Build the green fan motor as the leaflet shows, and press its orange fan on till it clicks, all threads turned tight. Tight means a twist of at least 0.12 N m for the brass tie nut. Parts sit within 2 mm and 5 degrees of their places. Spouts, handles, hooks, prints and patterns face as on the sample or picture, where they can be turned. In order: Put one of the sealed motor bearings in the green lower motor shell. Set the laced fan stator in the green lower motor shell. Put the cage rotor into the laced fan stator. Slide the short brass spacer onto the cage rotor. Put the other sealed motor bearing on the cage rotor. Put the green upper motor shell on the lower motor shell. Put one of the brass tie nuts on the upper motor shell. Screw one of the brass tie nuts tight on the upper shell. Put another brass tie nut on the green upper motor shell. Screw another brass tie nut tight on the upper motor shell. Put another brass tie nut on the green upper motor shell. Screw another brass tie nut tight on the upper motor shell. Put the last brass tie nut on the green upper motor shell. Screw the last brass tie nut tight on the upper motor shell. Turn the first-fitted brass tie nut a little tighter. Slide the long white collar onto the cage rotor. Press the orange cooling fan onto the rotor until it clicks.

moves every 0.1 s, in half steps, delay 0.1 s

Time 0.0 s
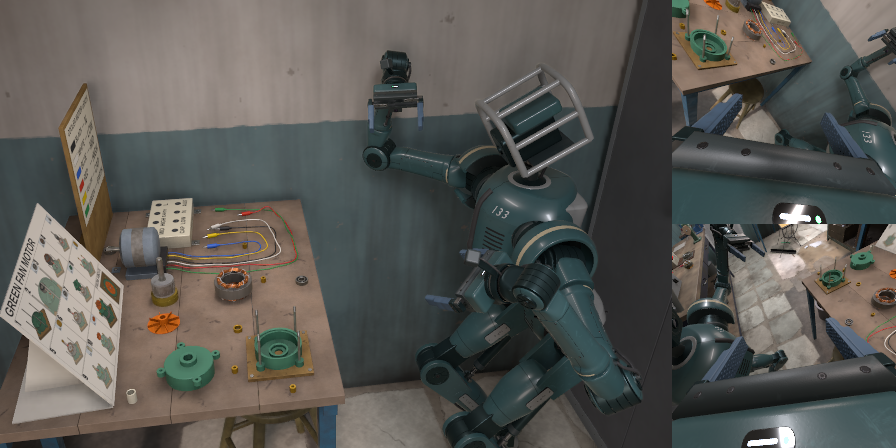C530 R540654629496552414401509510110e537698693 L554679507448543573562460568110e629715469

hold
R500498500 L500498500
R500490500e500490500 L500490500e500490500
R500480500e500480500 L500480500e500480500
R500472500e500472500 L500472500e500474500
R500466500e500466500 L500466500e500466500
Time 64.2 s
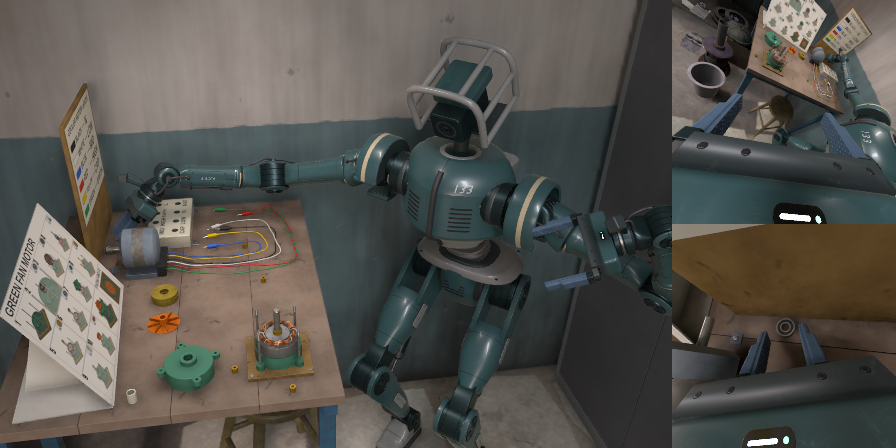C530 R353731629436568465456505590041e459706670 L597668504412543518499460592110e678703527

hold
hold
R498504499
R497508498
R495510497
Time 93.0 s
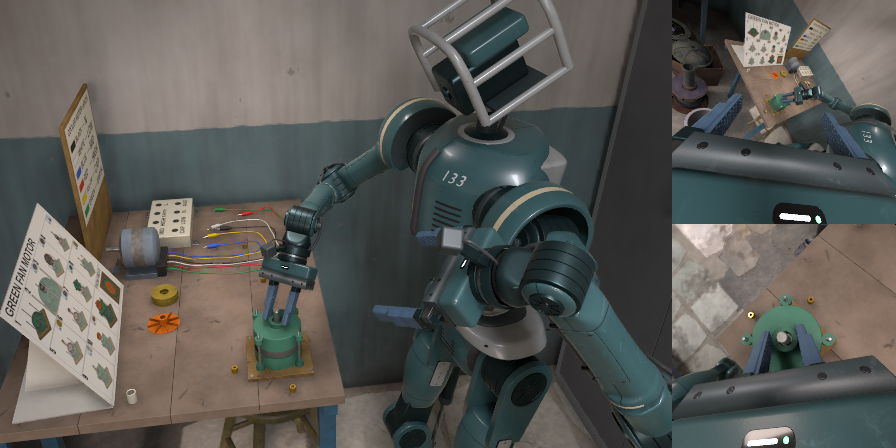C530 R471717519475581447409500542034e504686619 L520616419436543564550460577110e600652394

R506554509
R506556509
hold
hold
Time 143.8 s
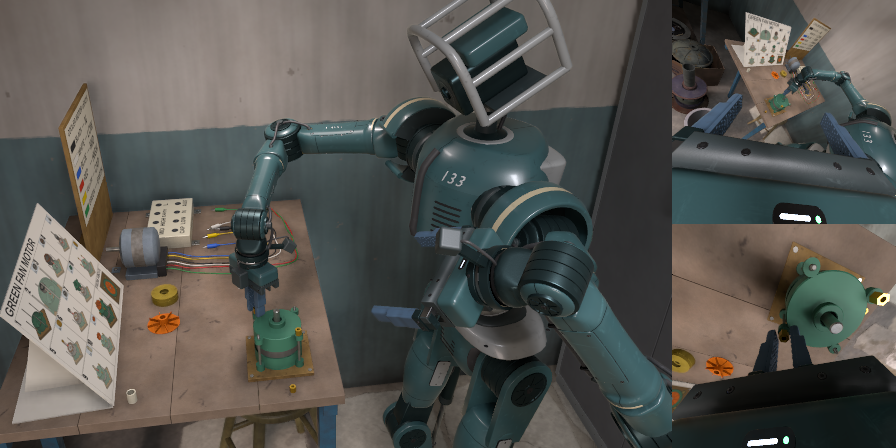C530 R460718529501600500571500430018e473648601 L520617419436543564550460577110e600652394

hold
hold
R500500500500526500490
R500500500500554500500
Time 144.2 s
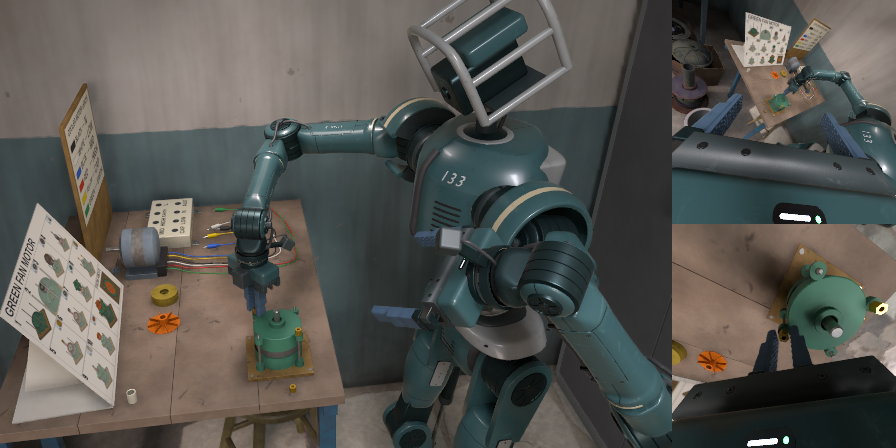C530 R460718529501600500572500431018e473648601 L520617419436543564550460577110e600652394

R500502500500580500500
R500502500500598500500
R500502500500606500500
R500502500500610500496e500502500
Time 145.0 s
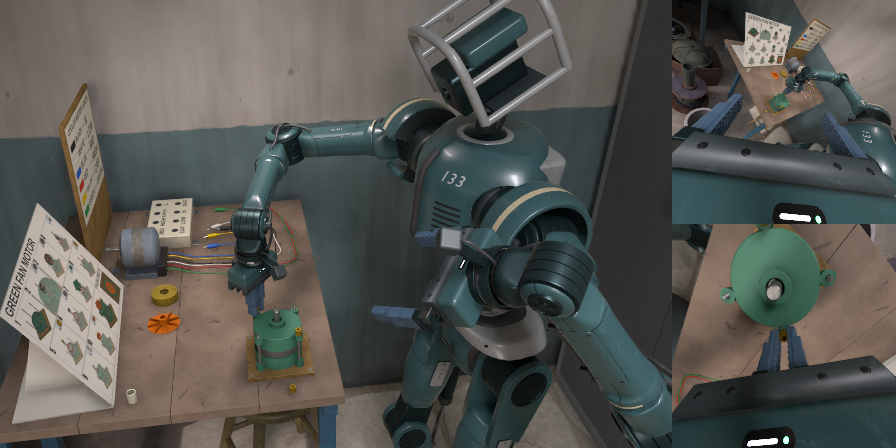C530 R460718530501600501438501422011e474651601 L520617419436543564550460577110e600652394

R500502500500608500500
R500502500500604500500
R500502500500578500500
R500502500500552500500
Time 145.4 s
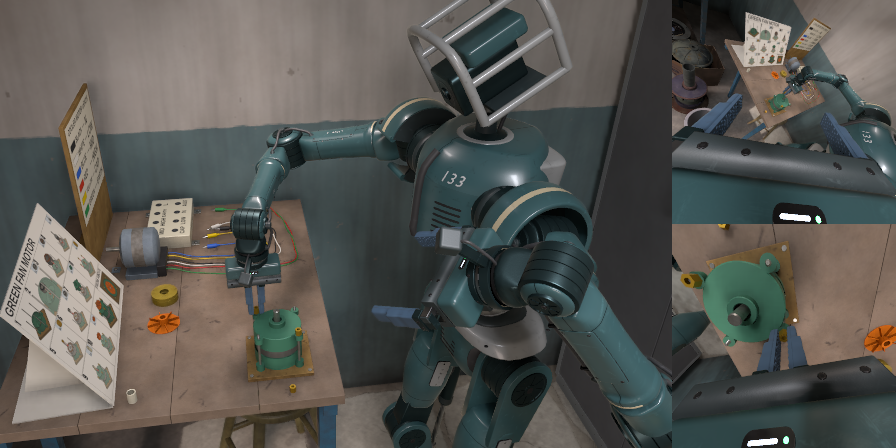C530 R460718530501600501401501489011e474654602 L520617419436543564550460577110e600652394

R500502500500540500500
R500502500500536500500
R500502500500534500500
R500502500500540500500
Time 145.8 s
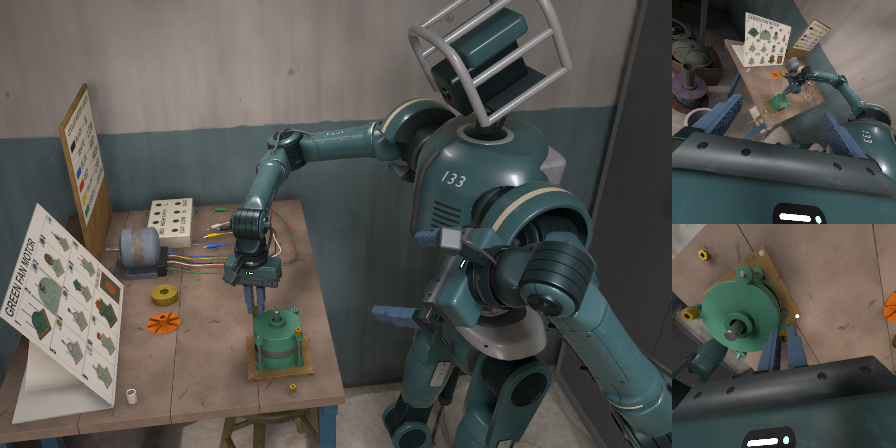C530 R460718530501600501402501520011e475655602 L520617419436543564550460577110e600652394

R500502500500566500500
R500502500500594500500
R500502500500606500500e502506501
R500502500502610501500
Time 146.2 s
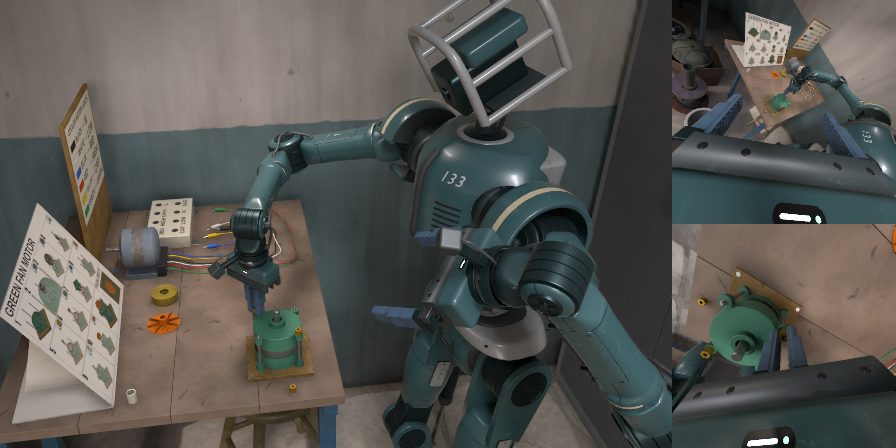C530 R460718529501600500428501570011e475657602 L520617419436543564550460577110e600652394

R500502500502610501500
R500502500500608500500
R500502500500610500500
R500502500500610500500
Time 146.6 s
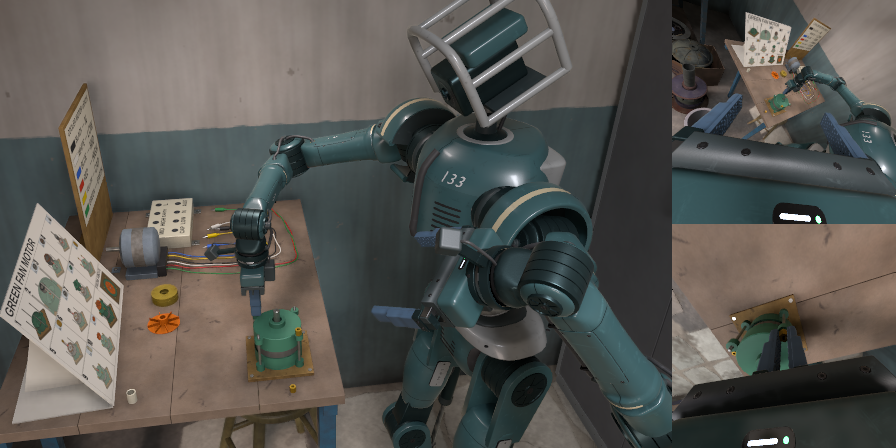C530 R460718529501600500504500600011e476659602 L520617419436543564550460577110e600652394

R500502500500608500500
R500502500500608500500
R500502500500610500500
R500502500500602500500
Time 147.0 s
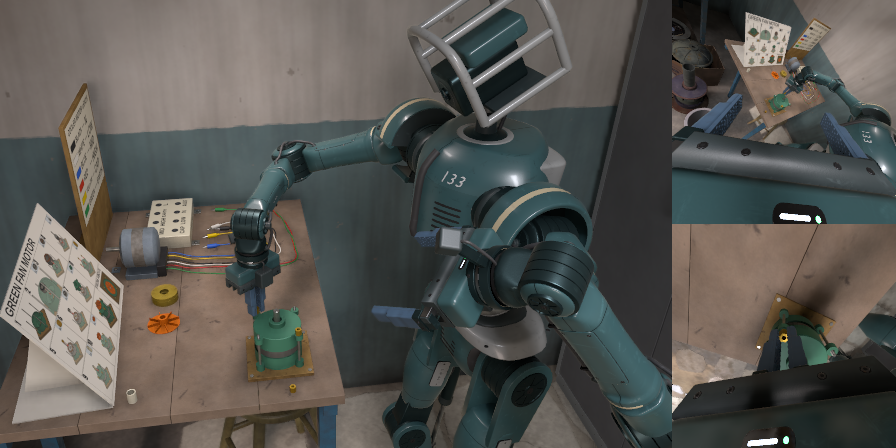C530 R460718529501600500577499564011e477662602 L520617419436543564550460577110e600652394

R500502500500564500500
hold
hold
hold
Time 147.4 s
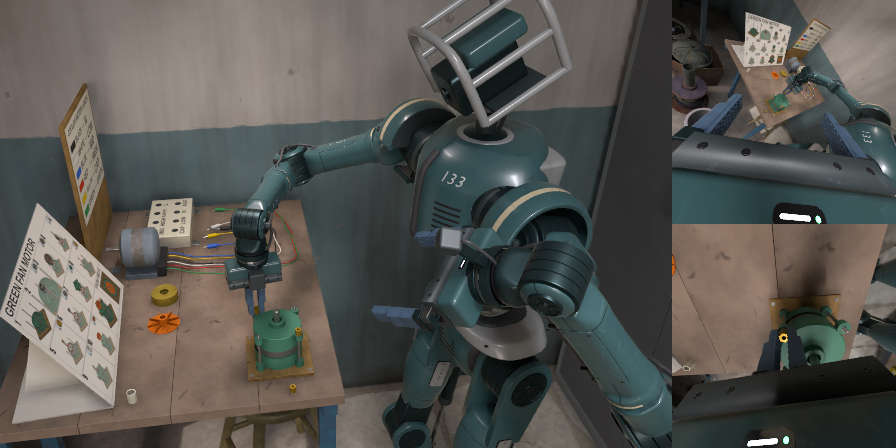C530 R460718529501600500595499530011e478665601 L520617419436543564550460577110e600652394

R500502500500476500510
R500502500500448500507e494484501
R500500500500420500500
R498498499500400500500
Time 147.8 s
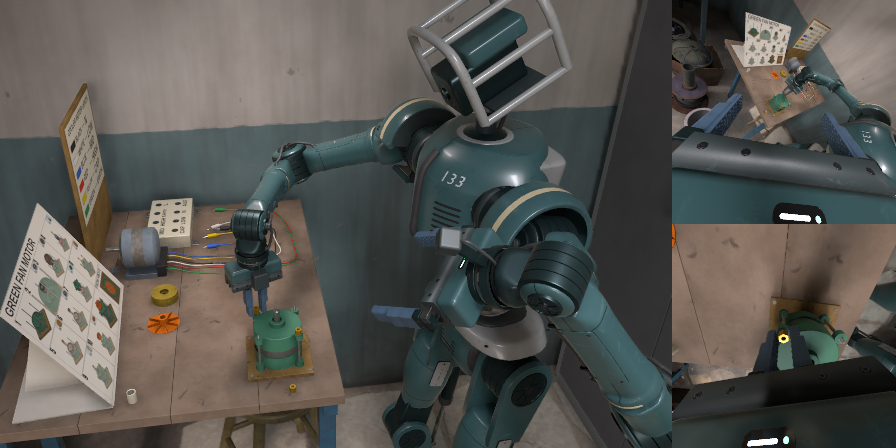C530 R460718529501600500584499554018e478663602 L519617419436543564550460577110e600652394

R500500500500392500500
R500500500500390500500
R500500500500390500500
R500498500500390500500
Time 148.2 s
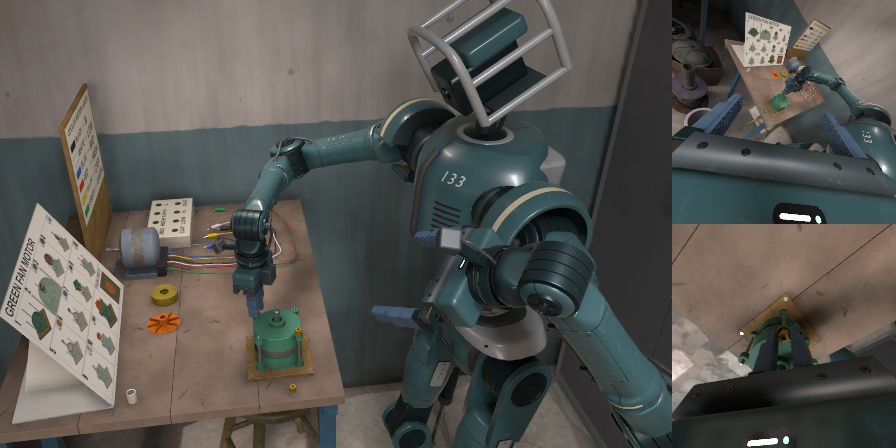C530 R460718529501600501517499599018e476660602 L520617419436543564550460577110e600652394

R500500500500390500500
R500500500500392500500
R500500500500392500500
R500498500500390500500
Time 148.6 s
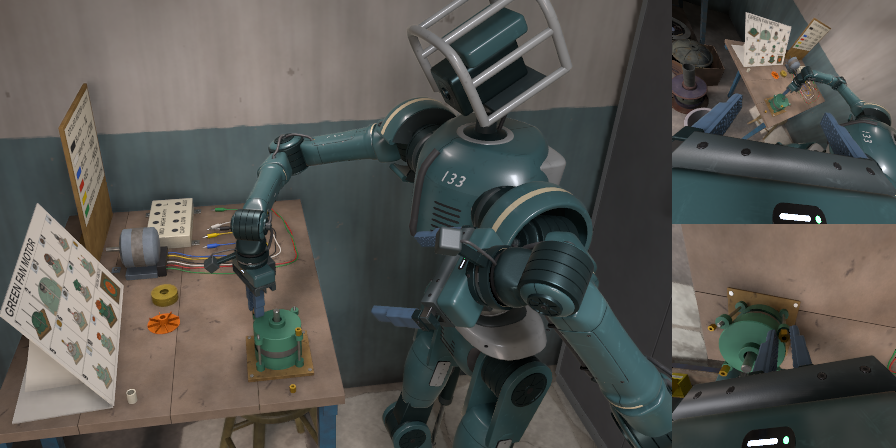C530 R460718529501600501439500579018e476657602 L520617419436543564550460577110e600652394

R500500500500390500500
R500500500498392499500
R499500502500392500500
R499500502500390500500e496482500
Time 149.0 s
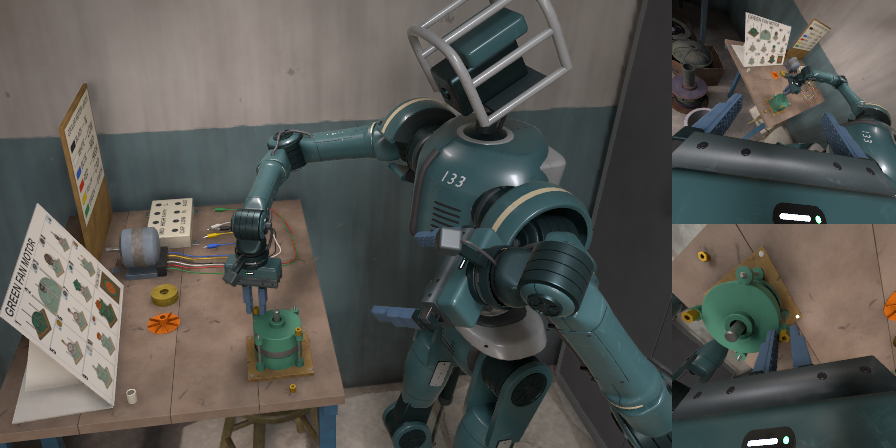C530 R460718530501600500400501507018e475655602 L520617419436543564550460577110e600652394

R500500500500390500500
R498500499500392500500
R501500498501392498500
R501500498500390500500
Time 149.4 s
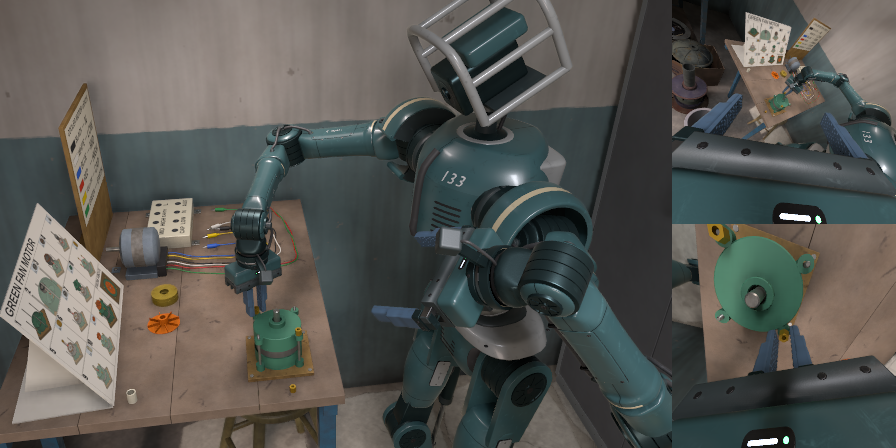C530 R460718530501600500427501431018e474652602 L520617419436543564550460577110e600652394

R500500500500390500500
R499500502500390500500
R500500500500390500500
R500500500500392500500
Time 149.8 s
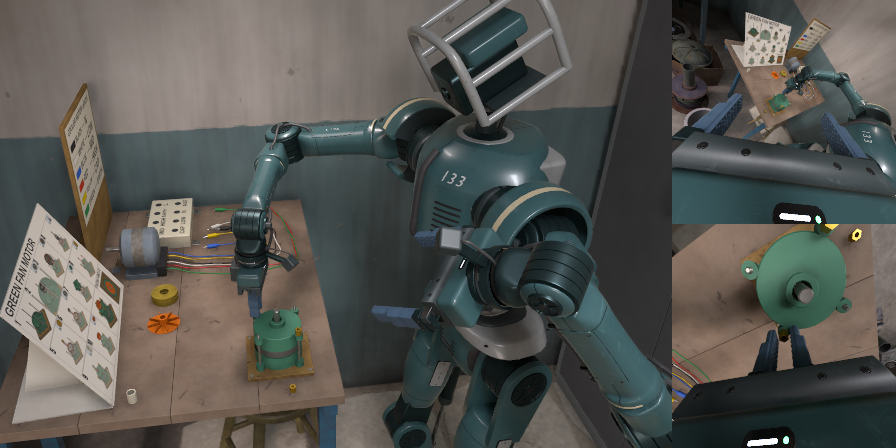C530 R460718530501600500503500400018e474650601 L520617419436543564550460577110e600652394

R500500500500392500500
R500500500500398500500
R500500500500436500500
hold
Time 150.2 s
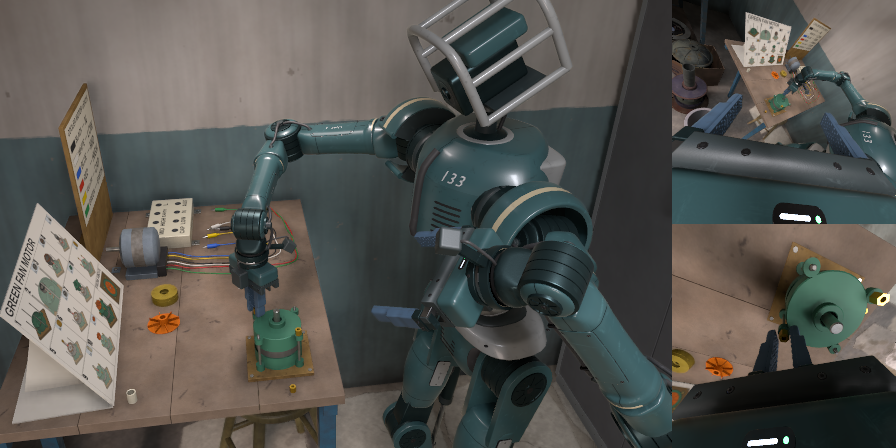C530 R460718530501600500571499430018e473649601 L520617419436543564550460577110e600652394

hold
hold
R500500500502524501490
R500500500500552500500
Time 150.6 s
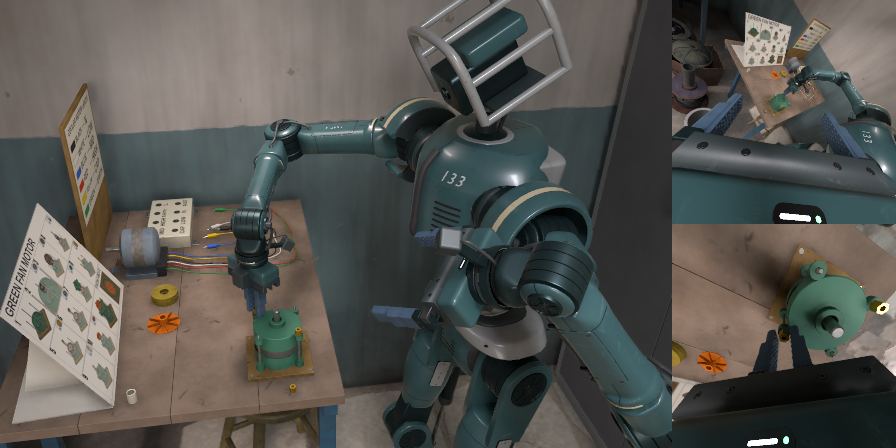C530 R460718530501600500572500431018e473648601 L520617419436543564550460577110e600652394

R500500500500580500500e500500500
R500500500500600500500
R500500500500606500500
R500500500500608500496
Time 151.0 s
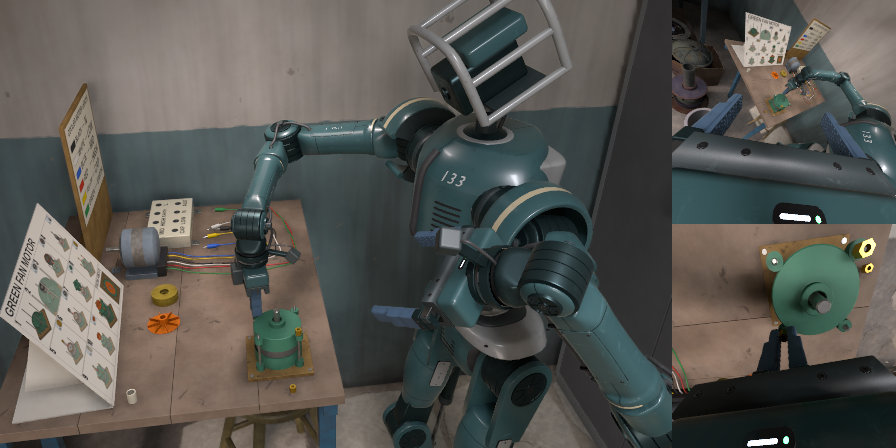C530 R460718530501600501516501401011e473649601 L520617419436543564550460577110e600652394

R500500500500610500504
R500500500500610500500
R500500500500610500500
R500500500500608500500
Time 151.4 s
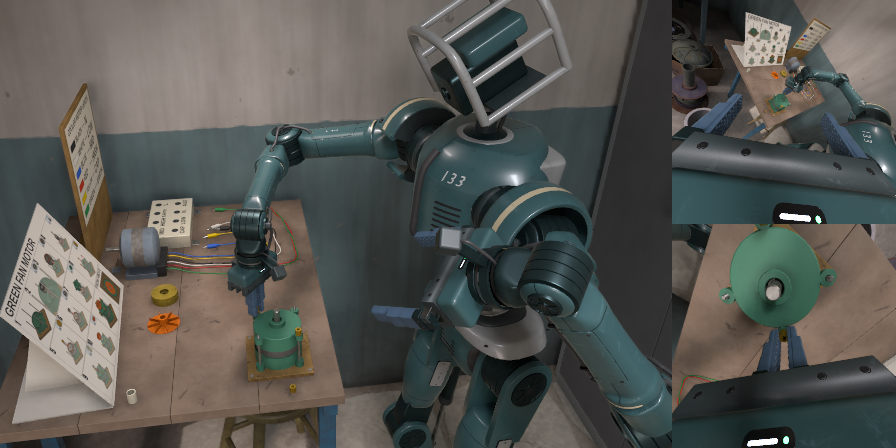C530 R460718530501600501437501422011e474652601 L520617419436543564550460577110e600652394

R500500500499608502500e502506501
R500500500499604502500
R500500500500578500500
R500500500500552500500
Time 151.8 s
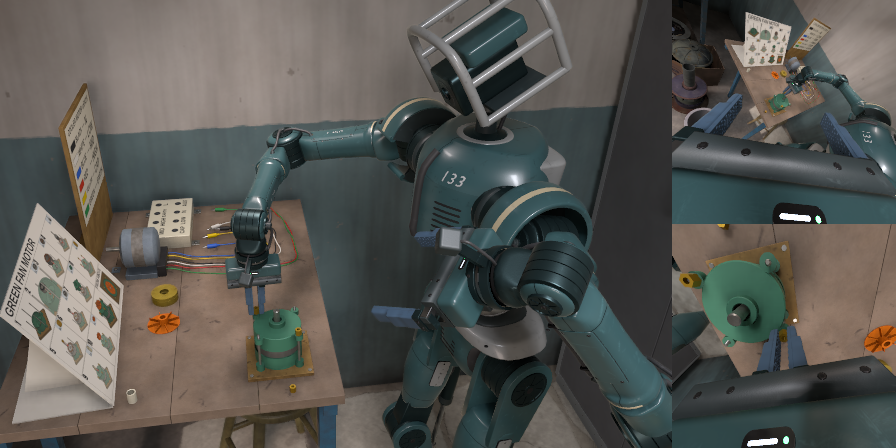C530 R460718530501600501401501489011e475653602 L520617419436543564550460577110e600652394

R500500500500540500500
R500500500500536500500
R500500500500534500500
R500500500500540500500
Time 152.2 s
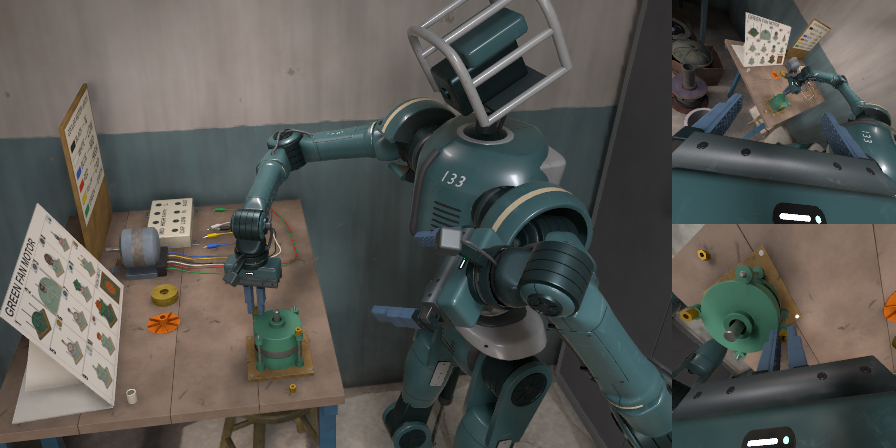C530 R460718530501600501402501520011e475655602 L520617419436543564550460577110e600652394

R500500500500568500500
R500500500500594500500
R500500500500606500500
R500500500500610500500e502504501
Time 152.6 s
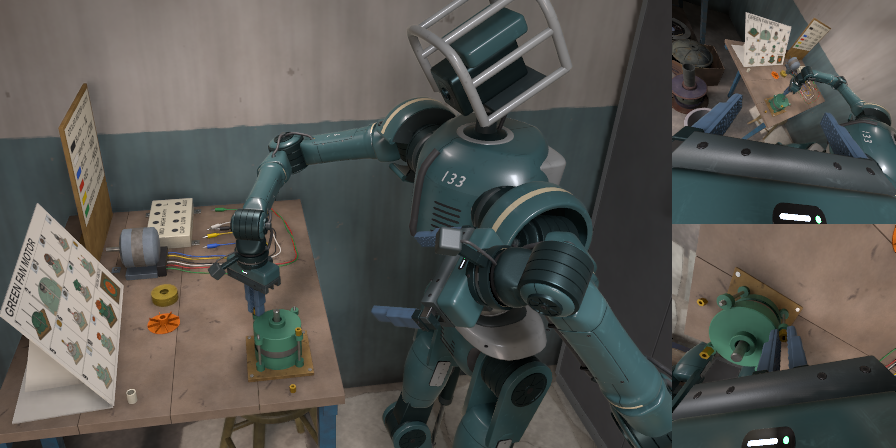C530 R460718530501600501428500570011e475657602 L520617419436543564550460577110e600652394

R500500500500610500500
R500500500500608500500
R500500500500608500500
R500500500500610500500
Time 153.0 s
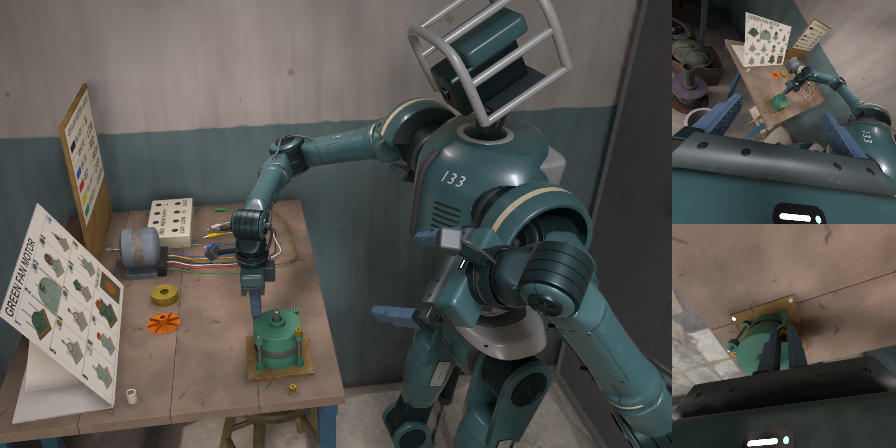C530 R460718529501600500504500600011e476658602 L520617419436543564550460577110e600652394

R500500500500610500500
R500500500500610500500
R499500502500608500500
R499500502500602500500
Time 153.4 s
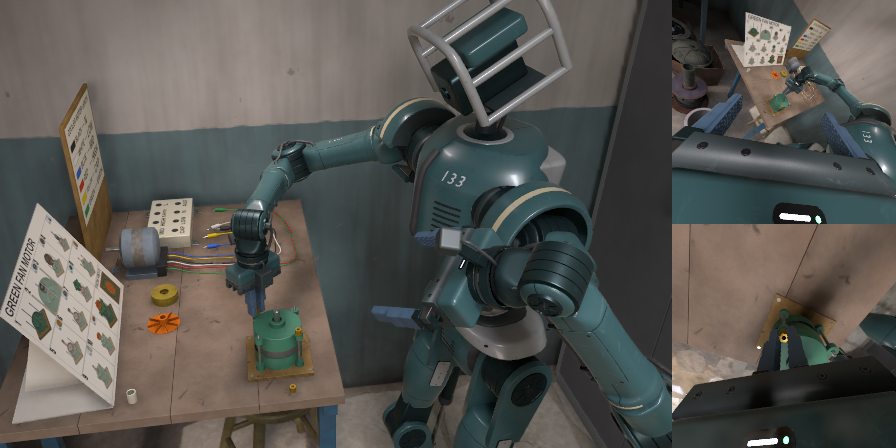C530 R460718529501600500577499564011e477662602 L520617419436543564550460577110e600652394

R499500502500564500500
hold
hold
hold
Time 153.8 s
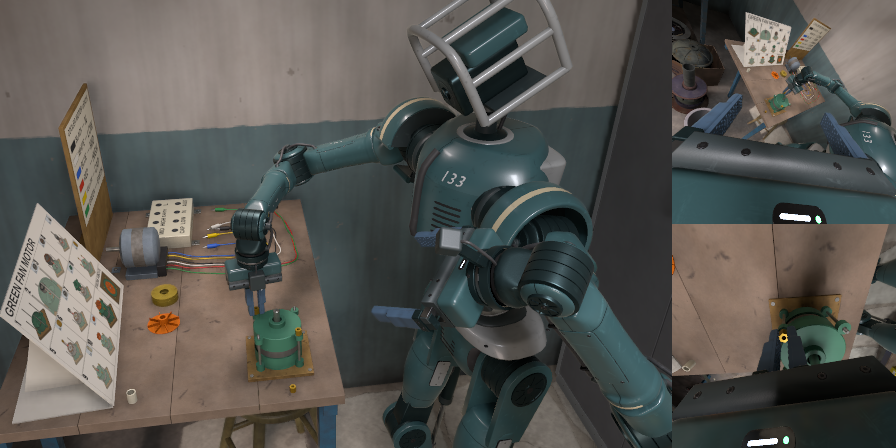C530 R460718529501600500595499530011e478664601 L520617419436543564550460577110e600652394

R499500502500476500510
R499500502500448500507
R500500500500420500500
R501500498500400500500
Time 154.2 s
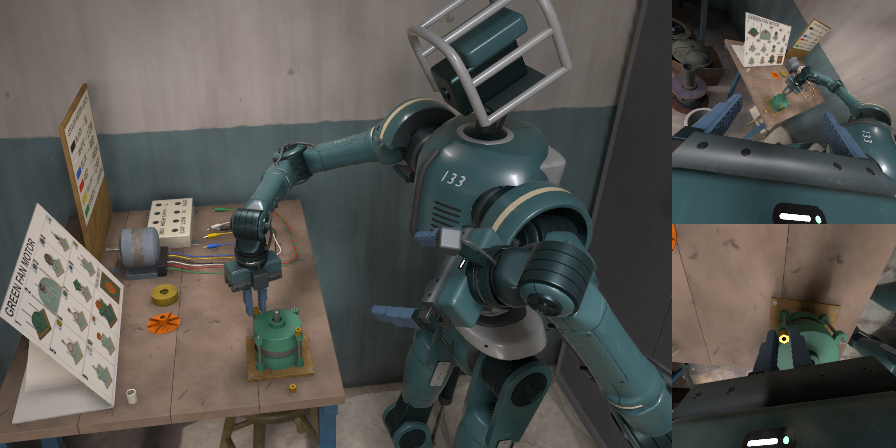C530 R460718530501600500584499554018e478664602 L519617419436543564550460577110e600652394

R501500498500392500500e491478499
R500500500500390500500
R500500500500390500500
R500500500500390500500
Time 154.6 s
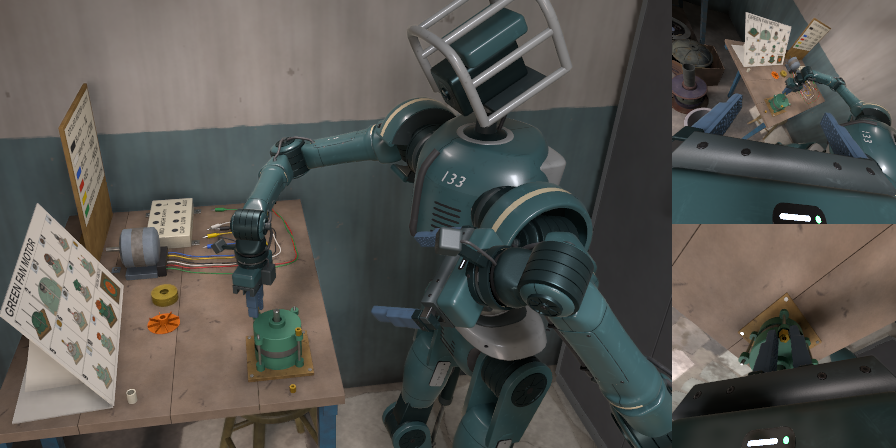C530 R460718529501600500517500599018e476660602 L520617419436543564550460577110e600652394

R500500500500390500500
R500500500500392500500
R500500500500392500500
R500500500500390500500
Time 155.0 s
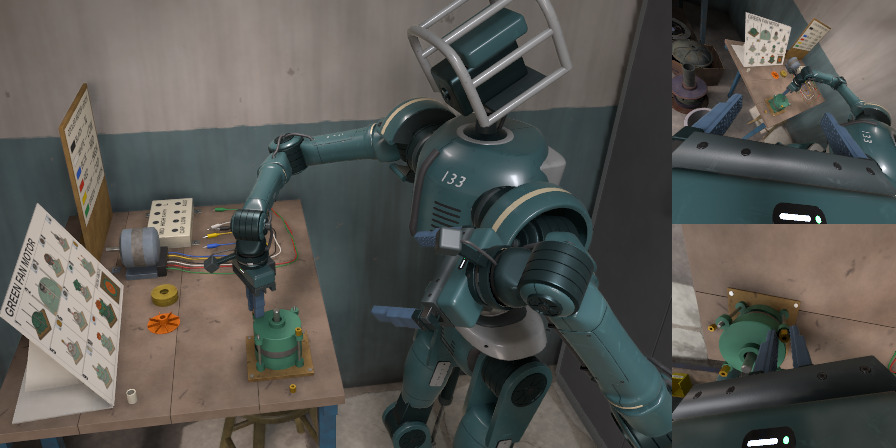C530 R460718529501600501439500579018e476657602 L520617419436543564550460577110e600652394

R500500500500390500500
R500500500500392500500
R500500500500392500500
R500500500500390500500
